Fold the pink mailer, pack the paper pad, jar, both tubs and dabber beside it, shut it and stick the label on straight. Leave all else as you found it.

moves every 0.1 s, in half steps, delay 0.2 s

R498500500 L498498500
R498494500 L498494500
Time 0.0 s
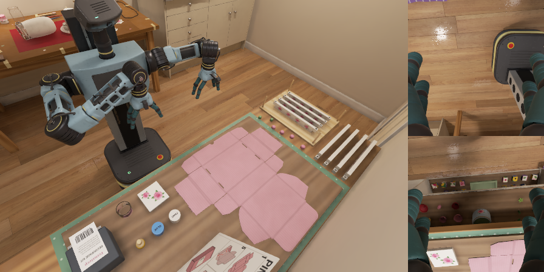C551 R444658403500600500582501557112t519434631i519566631m481566631r481434631e387636364 L511662461500600500418500443112t519566631i519434631m481434631r481566631e506640529

R498484500e500486500 L498484500e500484500
R496468502e500468500 L498468500e500468500
R496452502e500452500 L496450502e500452500
R496438502e502442502 L496436502e502444498
R498434500e502442502 L496434500e502442496
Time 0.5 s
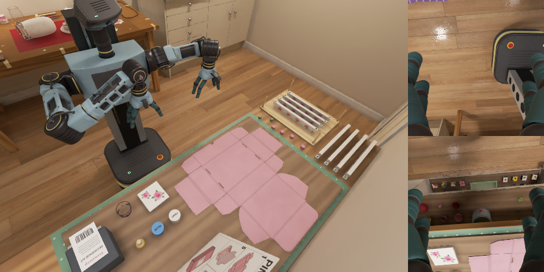C551 R444656403499600500582501557112t519434631i519566631m481566631r481434631e387633364 L511659460500600500418500443112t519566631i519434631m481434631r481566631e506638529

R498442500e502448502 L498442500e502446498
R498448500e502452500 L498448500e502450498
R498452500e500452500 L498450500e500452500
R496450500e500450500 L496450500e500450500
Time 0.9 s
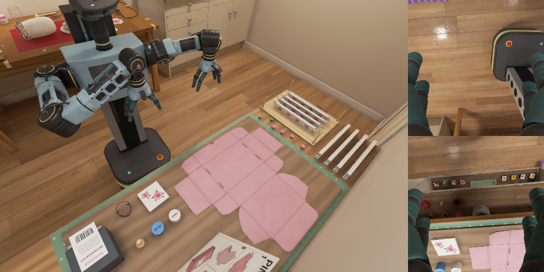C551 R444647403500600500582500557112t519434631i519566631m481566631r481434631e388624365 L511650460500600500418500443112t519566631i519434631m481434631r481566631e506629528

R496450500e500450500 L496448502e500448500
R496448502e500448500 L496448502e500448500
R498448502e500450500 L498448500e500448500
R498454502e500452500 L498452500e500450500
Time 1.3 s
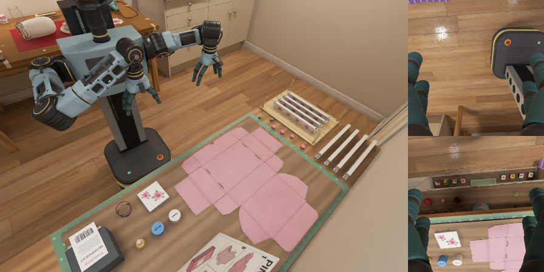C551 R444638403499600500582501557112t519434631i519566631m481566631r481434631e387616365 L511642460500600500418500443112t519566631i519434631m481434631r481566631e506620528

R498464500e498460498 L498464500e498456504
hold
hold
hold
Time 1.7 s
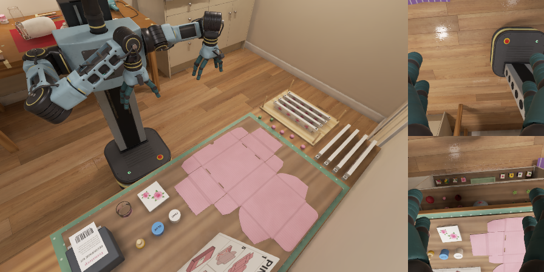C551 R444629403499600500582501557112t519434631i519566631m481566631r481434631e387607365 L511633460500600500418500443112t519566631i519434631m481434631r481566631e506612528

hold
hold
hold
hold
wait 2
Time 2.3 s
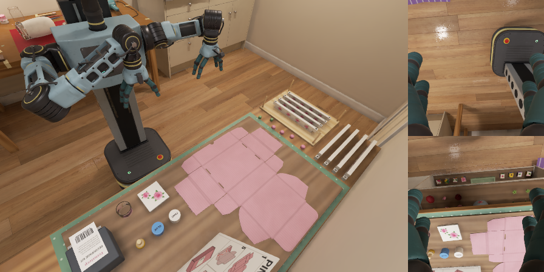C551 R444628403500600500582501557112t519434631i519566631m481566631r481434631e387606364 L511632460500600500418500443112t519566631i519434631m481434631r481566631e506610529

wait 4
R496488502t500507500i500493500m500493500r500507500 L498486502t500495500i500505500m500505500r500495500
R496478502t500512500i500488500m500488500r500512500e498480502 L498476502e502484496
R496478502t500511500i500489500m500489500r500511500 L496476500t500495500i500505500m500505500r500495500
Rt500511499i500489499m500489499r500511499 L496486500t500495500i500505500m500505500r500496500
Rt500511500i500489500m500489500r500511500 Lt500495500i500505500m500505500r500495500
R498498500t500511495i500489497m500489497r500511497 Lt500496500i500504500m500504500
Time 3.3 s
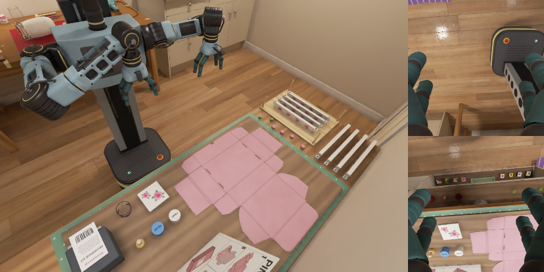C551 R444626403500600500582501557095t519445631i519556632m481556632r481444632e387604364 L511629461500600500418500443106t519561631i519439631m481439631r481561631e506609528

R498498500t500513488i500488490m500488490r500512490 Lt500496500i500504500m500504500r500496500
Rt500516483i500486485m500486485r500514485 Lt500496500i500504500m500504500r500496500
Rt500513485i500485483m500485483r500515483 Lt500496500i500504500m500504500r500496500
Rt500509490i500488487m500488487r500512487 Lt500496500i500504500m500504500r500496500
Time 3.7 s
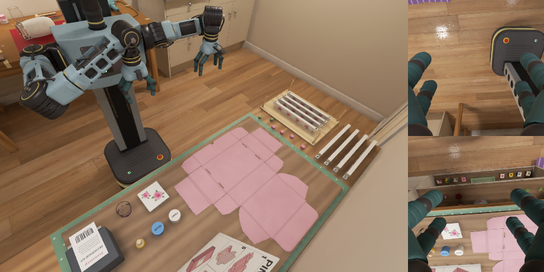C551 R444625403499600500582501557067t519459626i519543629m481543629r481457629e387603365 L511629460500600500418500443095t519555631i519444631m481444631r481556631e506608528

R494498500t500503499i500493498m500493498r500507498 L494498502t500496500i500504500m500504500r500496500
Rt500501498i500497497m500497497r500503497 Lt500496500i500504500m500504500r500496500
Rt500505497i500492496m500492496r500508496 Lt500496500i500504500m500504500r500496500
Rt500512492i500482489m500482489r500518489 Lt500496500i500504500m500504500r500496500
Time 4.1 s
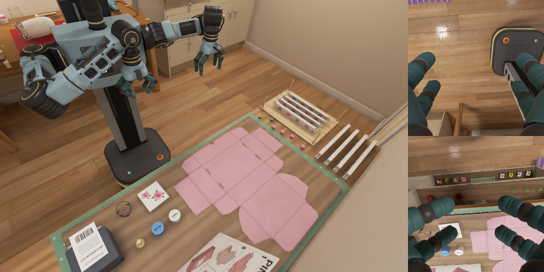C551 R444625403500600500582501557039t519473612i519528613m481528613r481472613e387603365 L511629460500600500418500443086t519550631i519448631m481448631r481552631e506608528

Rt500502499i500498499m500498499r500502499 Lt500496500i500504500m500504500r500496500
Rt500495502i500506501m500506501r500494501 Lt500496500i500504500m500504500r500496500
Lt500495500i500504500m500504500r500496500
Lt500495500i500504500m500504500r500496500
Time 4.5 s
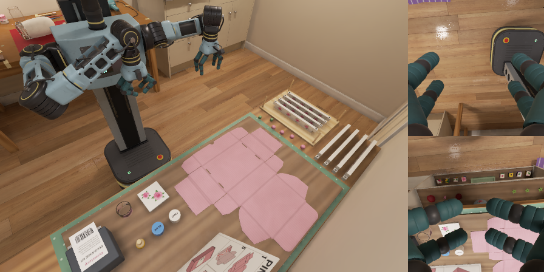C551 R444625403500600500582501557019t519481607i519516608m481516608r481484608e387603364 L511629461500600500418500443076t519545631i519453631m481453631r481547631e506608528

Lt500495500i500504500m500504500r500496500
L500502496496500500500t500495500i500504500m500504500r500496500
L502510488492500500500t500495500i500505500m500505500r500495500
L508518476486500502500t500495500i500505500m500505500
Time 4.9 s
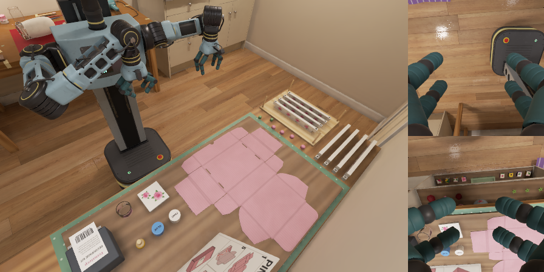C551 R444625403500600500582501557036t519474611i519526611m481526611r481474611e387603364 L511629461500600500418500443066t519540631i519457631m481457631r481543631e506608528

L514526464478498502500t500495500i500505500m500505500r500495500
L520534452470498502500t500495500i500505500m500505500r500495500
Re502500500 L526542440462498500500t500495500i500505500m500505500r500495500e490534512
L530548430454500498500t500495500i500505500m500505500r500495500e488544510
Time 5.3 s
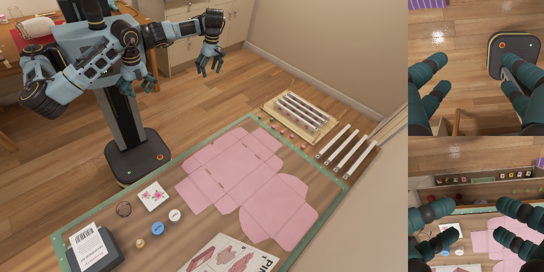C551 R444625403500600500582501557036t519474611i519526611m481526611r481474611e387603364 L512631458499600495418496443057t519534631i519462631m481462631r481539631e506610529

L534550418448502496500t500495500i500505500m500505500r500495500e486552512
L538554408442502492500t500495500i500505500m500505500r500495500e484556510
L538552396436504488500t500494500i500505500m500505500r500495500e482564508
L534550388430506484500t500494500i500505500m500505500r500495500e480574502
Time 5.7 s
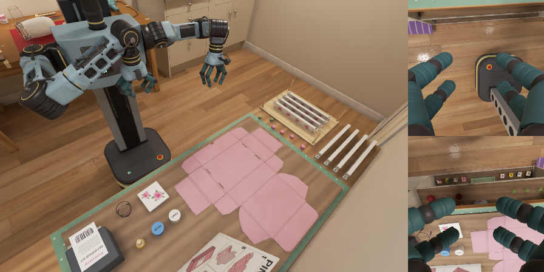C551 R444625403500600500582501557036t519474611i519526611m481526611r481474611e387603364 L517638447498597474419484444045t519528631i519467631m481467631r481534631e504615531

L526542380424508480500t500494500i500506500m500506500r500494500e476584500
L512534374418510474500t500494500i500506500m500506500r500494500e474588490
L493520368414512468500t500494500i500506500m500506500r500494500e472594484
L471500364410514464500t500494500i500506500m500506500r500494500
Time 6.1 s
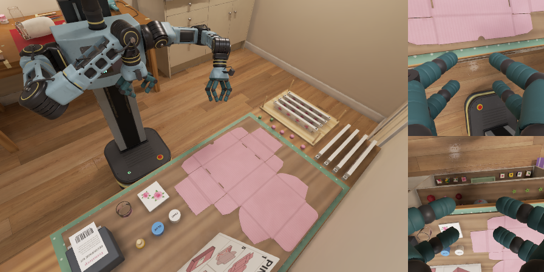C551 R444625403500600500582501557036t519474611i519526611m481526611r481474611e387603364 L524648426503579438415470457031t519521631i519473631m481473631r481527631e502625531

L454476372406514462500t500494500i500506500m500506500r500494500e478586464
L450452390404510456500t500494500i500506500m500506500r500494500e484570460
L460432412404506440500t500494500i500506500m500506500r500494500e490556456
L462418424406502402500t500494500i500506500m500506500r500494500e498552438
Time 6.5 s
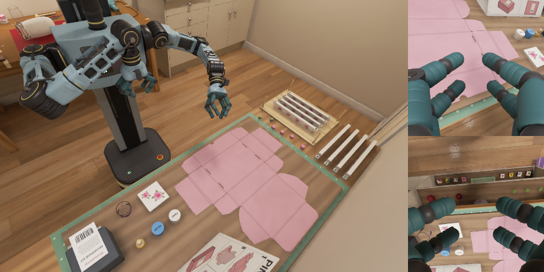C551 R444625403500600500582501557036t519474611i519526611m481526611r481474611e387603364 L523649403509539408407471479017t519513631i519480631m481480631r481520631e498639527

L442412422411498356500t500494500i500506500m500506500r500494500e504554410
L392418412417494322500i500506500m500506500r500494500e508552380
L330432405419494304500i500506500m500506500r500494500
L278452405417498298500i500506500m500506500r500494500
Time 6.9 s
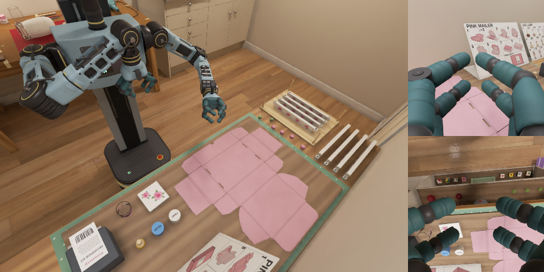C551 R444625403500600500582501557036t519474611i519526611m481526611r481474611e387603364 L517636388510482402402513487003t519506631i519487631m481487631r481514631e497649517

L242480415413502296500i500506500m500506500r500494500
L224514429407510296500t500496498i500507497m500506498r500494498e515476334
L226552451399522300500t500497498i500505497m500504498r500496498e513454338
L250592473393536306500m500503498r500497498e511432344
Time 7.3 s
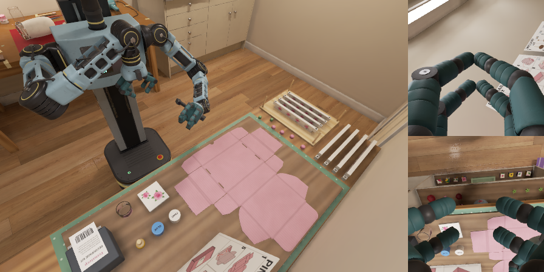C551 R444625403499600500582501557036t519474611i519526611m481526611r481474611e387603364 L485626372468448421468585458000t519505632i519491632m481493632r481507632e498656492

L294628491393550314500i500506498m500504498r500496498e503418354
L352654503395564322500t500496499i500507498m500505498r500495498e497408366
L420666508403576332500e488400378
L488660506415582340500t500496498e484396392
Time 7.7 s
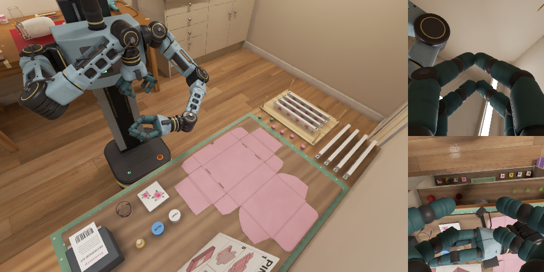C551 R444625403499600500582501557036t519474611i519526611m481526611r481474611e387603365 L441639366412481456536537414000t519504631i519492631m481494631r481507631e499648466

L546640498431584352500t500497498i500505497m500504498r500496498e478394408
L592610490445582362500t500498498
L622576482458576374500t500497498
L634540479470568386500
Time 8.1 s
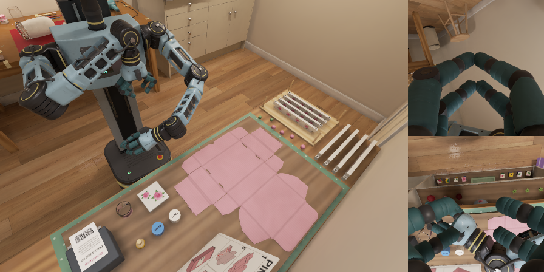C551 R444625403499600500582501557036t519474611i519526611m481526611r481474611e387603365 L433668368416553489492467406000t519504631i519492632m481494631r481507631e497633448

L634512477480558402500t500497499
L620490478488548416500
L600480482494536432500
L574478486498526450500
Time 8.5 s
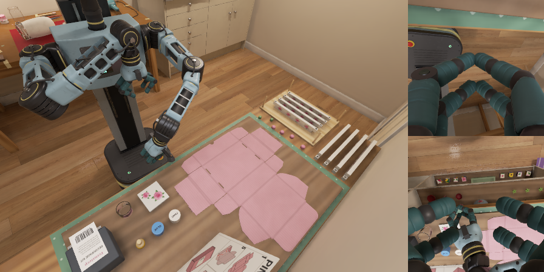C551 R444625403499600500582501557036t519474611i519526611m481526611r481474611e387603365 L456679365465594499434475429000t519505631i519492631m481494631r481507631e493618439

L546482492498516468500t500498499
L522490496
hold
L498498502500500498500i500504498
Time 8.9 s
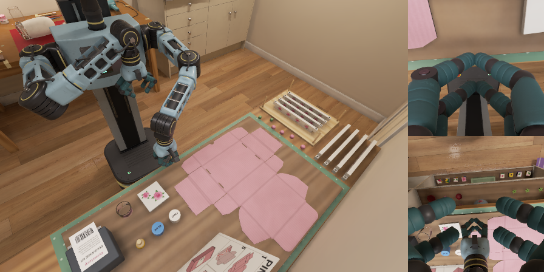C551 R444625403500600500582501557036t519474611i519526611m481526611r481474611e387603365 L471677362497600500418498443000t519505631i519492631m481494631r481507631e490611436

hold
hold
hold
hold
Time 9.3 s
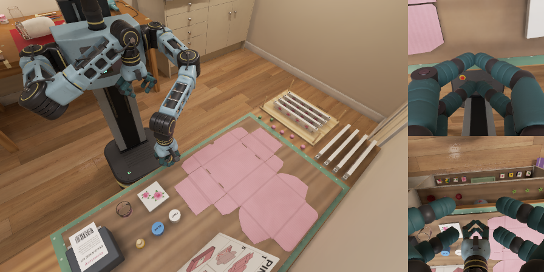C551 R444625403500600500582501557036t519474611i519526611m481526611r481474611e387603365 L472676362500600500418500443000t519505631i519492631m481494631r481507631e489611436

hold
L500500502
hold
Lr500497498
Lm500503498
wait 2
R500500502
R506506498498504496500 Lt500498499
R516518494496512492500
R530534486492522484500
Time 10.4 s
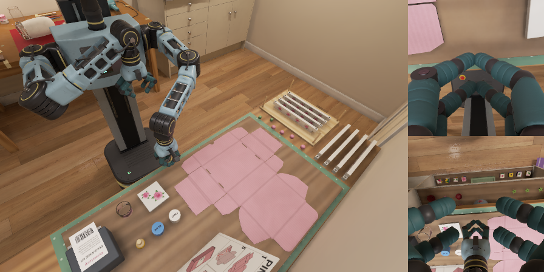C551 R444625403500600500582500557036t519474611i519526611m481526611r481474611e387603365 L472676362500600500418500443000t519505631i519492631m481494630r481507630e489611436

R544548476488530478500e488512492
R558562466484538468500e484514490
R570574456480542460500e484520490 Lt500499499i500503498
R578582450478544450500e482528488
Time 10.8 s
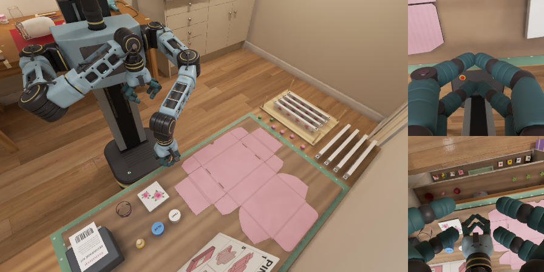C551 R450631400508600494588495546036t519474611i519526611m481526611r481474611e387605364 L472676362500600500418500443000t519505631i519492631m481494630r481507630e489611436

R582586446478540440500e476532488 Le498502500
R584586446478534432500e470536486 Lt500498499e498504498
R578586458482522426500e464540484
R572582476486508422500e464540486
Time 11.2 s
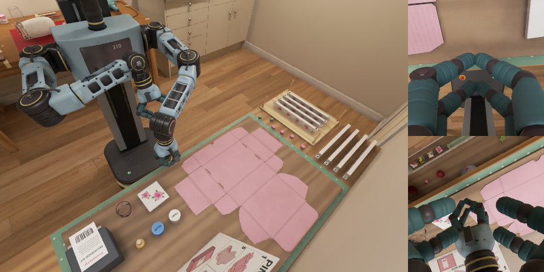C551 R464645391532592478593474525036t519474611i519526611m481526611r481474611e384608363 L472676362500600500418500443000t519505630i519492630m481494630r481507630e489611436

R560576508494492420500e460540486
R542570546504474422500e458542488
R514572592516454428500e450548488 Li500504499
R489558636524434436500e452542490
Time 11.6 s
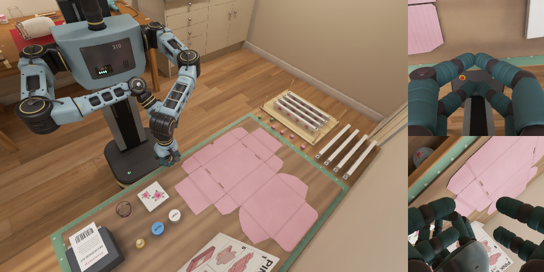C551 R477659387567568470575438523036t519474611i519526611m481526611r481474611e379615360 L472676362500600500418500443000t519505630i519492630m481494630r481507630e489611436

R483500676526408438500e464520492
R481428706516384438500e484492494
R465384722496366444500e504468496
R433394714472358458500e522454502
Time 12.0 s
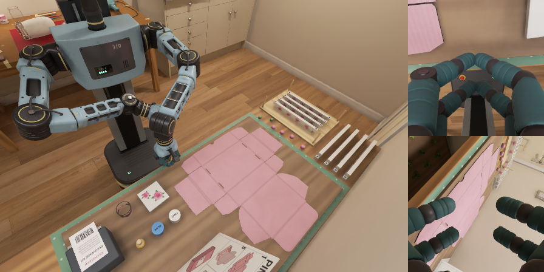C551 R479663411592538508533412535036t519474611i519526611m481526611r481474611e373621359 L472676362500600500418500443000t519505630i519492631m481494630r481507630e489611436

R401442680448360474500e526450504
R384498628426372490500e528444506
R384540566408390502500e524450508
R402564506392412508500e526448512
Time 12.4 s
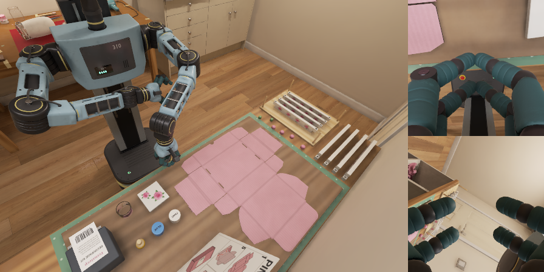C551 R467647446567526570476418553036t519474611i519526611m481526611r481474611e375613359 L472676362500600500418500443000t519505630i519492631m481494630r481507630e489611436

R432572450382436510500e530452516
R454584408378458512500e534450520
R462598374376476518500e538452524
R467596354380490518500e540456528
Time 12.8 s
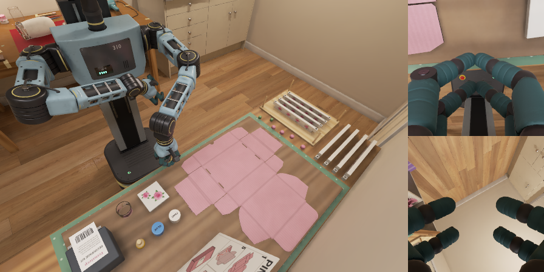C551 R451659447529570565447456572036t519474611i519526611m481526611r481474611e379604360 L472676362500600500418500443000t519505630i519492631m481494630r481507630e489611436

R475574348388500514500e538460528 L500498502
R487542358400506506500e534466526
R494518378416508500500e530474524
R500502406434508496500e524478520
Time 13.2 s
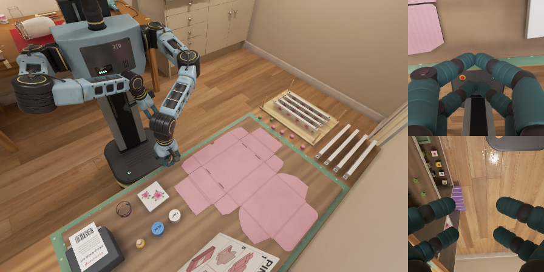C551 R445675422519598509443503582036t519474611i519526611m481526611r481474611e385597364 L473676362500600500418500443000t519505630i519492631m481494630r481507630e489611436

R502494434452506494500e518482516
R502494460470504496500e512488512
Re508494508
hold
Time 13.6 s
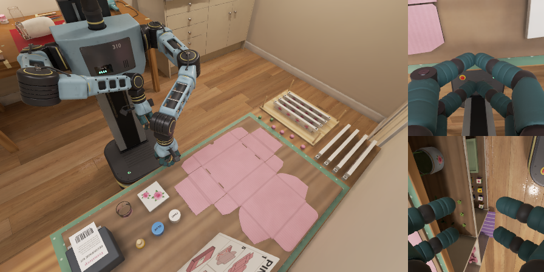C551 R445676406521594474447533578036t519474611i519526611m481526611r481474611e388593367 L473676362500600500418500443000t519505630i519492631m481494630r481507630e489611436

hold
hold
hold
hold
R500498502
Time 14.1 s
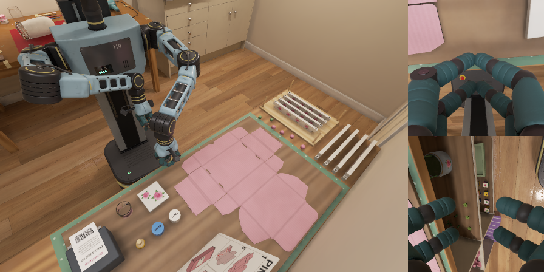C551 R446675404521593470447537577036t519474611i519526611m481526611r481474611e389592368 L473676362500600500418500443000t519505630i519492631m481494630r481507630e489611436

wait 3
B501501500
B505507501
R500500502 B512515503
B519524506
Li500503498 B526532508
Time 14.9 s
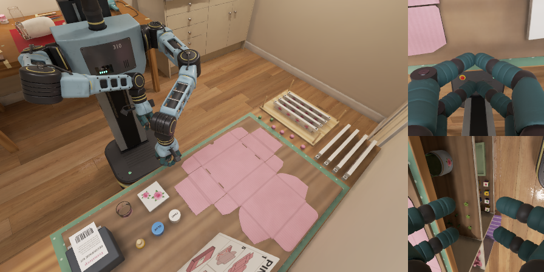C551 R447675404521593470447537576036t519474611i519526611m481526611r481474611e391592368 L473676362500600500418500443000t519505630i519492631m481494630r481507630e491611436

B531540509
B535545509
B538549510
B540551511
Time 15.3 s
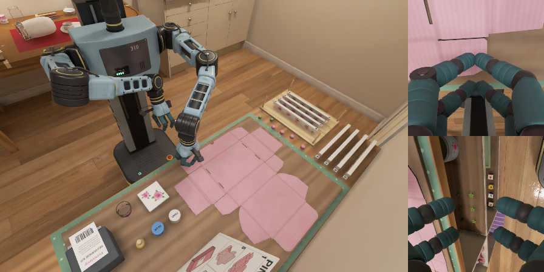C551 R469675404522593470445537575036t519474611i519526611m481526611r481474611e410592367 L497676363500600500419500441000t519505630i519492630m481494630r481507630e508611437

B541553512
B541552512
B539549511
B535545510
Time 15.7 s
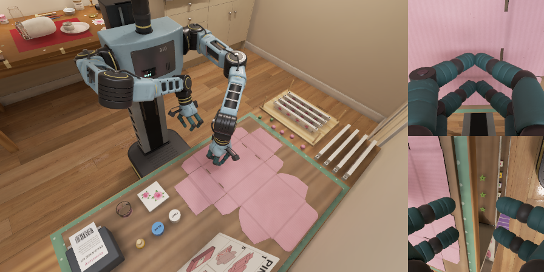C551 R499675406523593471443537573036t519474611i519526611m481526611r481474611e441592367 L528676365500600500421500439000t519505630i519492630m481494630r481507630e537611440

B530539508
B525532507
B520525505
B513516503
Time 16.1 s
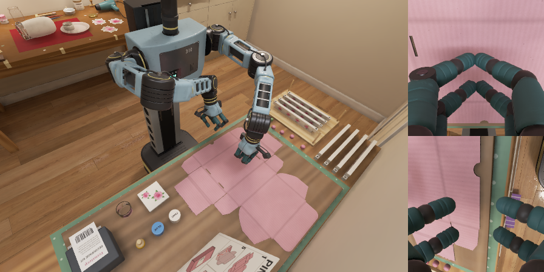C551 R525675408523593471441537572036t519474611i519526611m481526611r481474611e469592367 L555676368500600500423500436000t519505630i519492630m481494630r481507630e563611443

B506507502
hold
hold
hold
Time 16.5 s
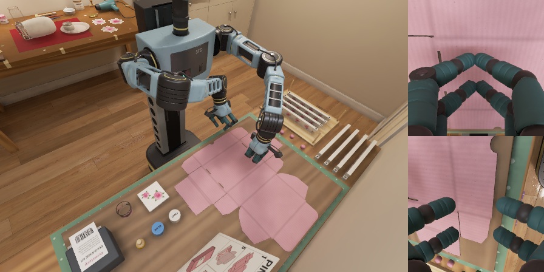C551 R533675409524593472440537571036t519474611i519526611m481526611r481474611e480592367 L564676369500600500423500436000t519505630i519492630m481494630r481507630e573611444

hold
R506526496 L504522496i500504499
R508550492 L506542492
R508568490500502500500 L506560490500502500500
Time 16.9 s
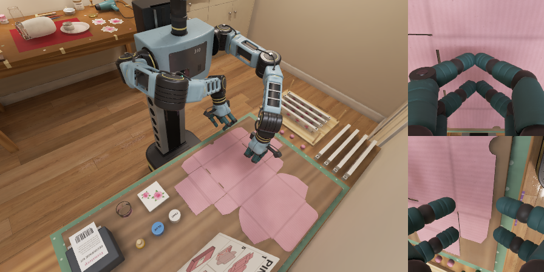C551 R532675408524593472440537571036t519474611i519526611m481526611r481474611e480592367 L563676369500600500423500436000t519505630i519492630m481494630r481507630e573611444

R508570490 L508560488
R506550494 L504544492
hold
L500506502
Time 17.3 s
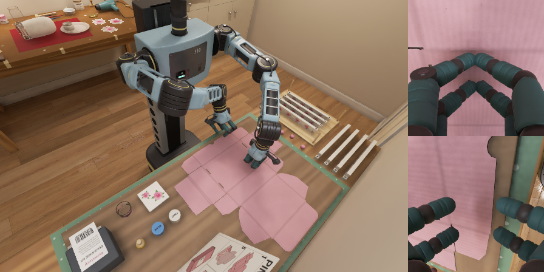C551 R534686407523593472441537572036t519474611i519526611m481526611r481474611e482598368 L565686367499600501423500436000t519505630i519492630m481494630r481507630e570615442

hold
hold
hold
L498502500
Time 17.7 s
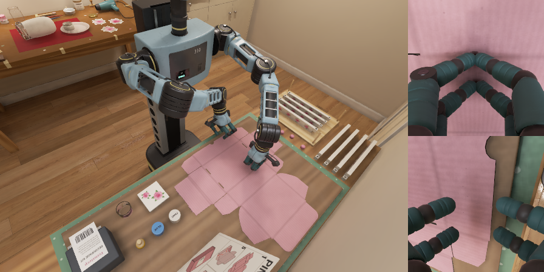C551 R534688406523593472441537572036t519474611i519526611m481526611r481474611e483600368 L565688367500600500423500436000t519505630i519492630m481494630r481507630e569617441

L498506500
L498512502
L498516502
L498518502
L498522502t500488494i500519490m500518490r500482490
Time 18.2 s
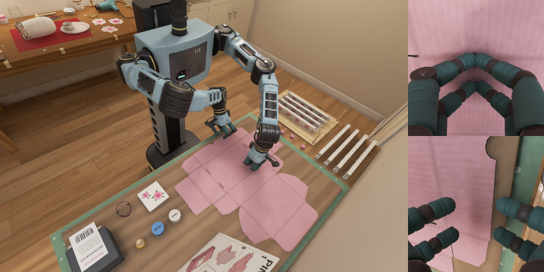C551 R534688406523593472441537572036t519474611i519526611m481526611r481474611e483600368 L565689366500600500423500436000t519505630i519492630m481494630r481507630e568617441

Lt500478486i500532477m500532477r500468477
Lt500474481i500538469m500537469r500463469
Lt500474482m500537470r500464470
Lt500475483r500464471
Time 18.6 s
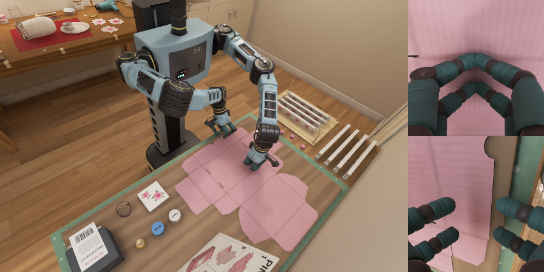C551 R534688407524593471441537572036t519474611i519526611m481526611r481474611e483600368 L565689367500600500423500436000t519504629i519493629m481495629r481505629e568618441

R500500498 Li500538471
hold
R500502498 Lt500474483m500537471
R504508498 L496522500
R508514500 L496524500i500538470
R508518498
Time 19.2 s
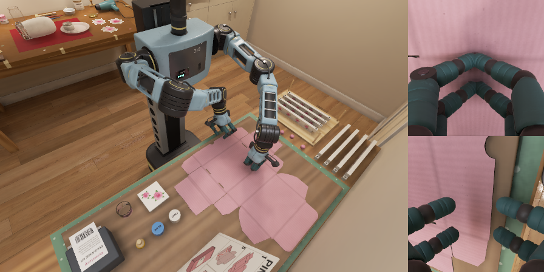C551 R534688407524593471441537572036t519474611i519526611m481526611r481474611e483600368 L565689367500600500423500436000t519503629i519494629m481495629r481505629e568618441

R508518496
R506514492
R508508488
R510502484
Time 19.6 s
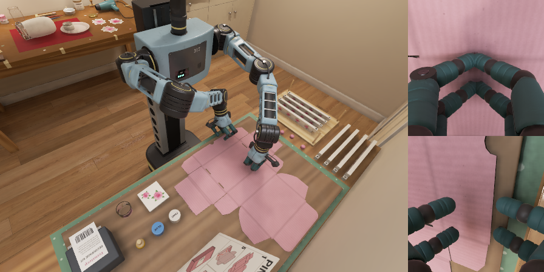C551 R536691407523593471441537572036t519474611i519526611m481526611r481474611e484602369 L565689367501600500423500436000t519503629i519494629m481495629r481505629e568618441

R512500484
R508498488
R506496490
R506492490
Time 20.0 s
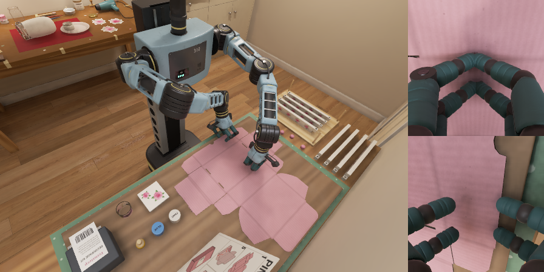C551 R537691405523593472441537572037t519474611i519526611m481526611r481474611e484602368 L565689367501600500423500436000t519503629i519494629m481495629r481505629e568618441

R506484490
R506476490e496478500
R508468488
R512464484i500498498m500498498
